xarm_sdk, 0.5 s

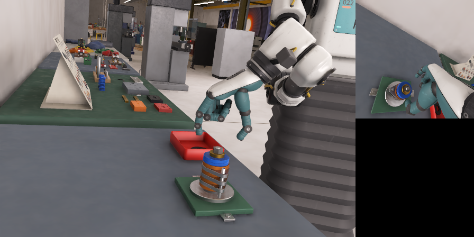R 505 -315 145, -1 0 -100, 8 -100 0, 45, tips 16 7 120, 15 91 124, 6 43 74, -10 40 66, -21 39 59. Base. Camera 1173 -292 333, -95 -17 -25, -20 97 11
arm.set_servo_cartesian([505.4, -314.9, 144.6, -179.9, 0.4, 4.3])
arm.set_gripper_position(402)
arm.move_thumb(15.6, 6.8, 120.4)
arm.move_index(15.0, 91.1, 124.0)
arm.move_middle(6.3, 43.1, 74.3)
arm.move_ring(-9.9, 40.3, 65.8)
arm.move_little(-21.4, 38.7, 59.2)
base.move(0.0, 0.0, 0.0)

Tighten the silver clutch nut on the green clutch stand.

arm.set_servo_cartesian([481.6, -295.4, 188.4, -179.7, 0.4, 27.3])
arm.set_gripper_position(479)
arm.move_thumb(15.0, -0.8, 124.5)
arm.move_index(15.0, 94.1, 125.0)
arm.move_middle(6.3, 43.6, 73.5)
arm.move_ring(-9.9, 40.4, 65.3)
arm.move_little(-21.2, 38.6, 59.1)
